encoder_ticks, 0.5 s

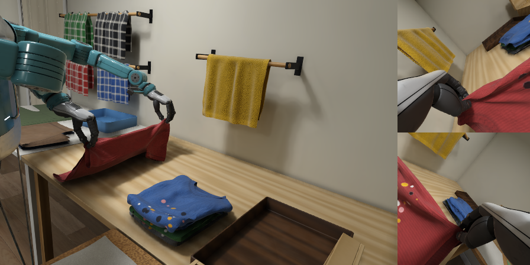R joints 88 -9 -109 109 44 -115 138, 381 40 160, 21 -8 -98, 91 -35 22, 0, tips 16 43 122, 21 57 125, 4 57 124. L joints 82 65 -94 81 95 -22 -10, 604 387 160, 21 -8 -97, -91 34 -23, 0, tips 16 -41 123, 21 -55 124, 5 -55 124. Torso joints 315. Base. Camera 641 -785 462, 9 95 -28, 99 -7 8
3050,1950,807,3285,2545,738,3617,0,16,43,122,21,57,125,4,57,124,2985,2786,978,2967,3127,1793,1932,0,16,-41,123,21,-55,124,5,-55,124,315,0,0,2048

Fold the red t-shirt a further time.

3108,2016,860,3348,2494,742,3491,0,17,54,117,21,47,121,4,55,123,3075,2877,934,3108,2866,1792,2257,0,17,-53,118,20,-45,120,5,-51,122,315,0,0,2048
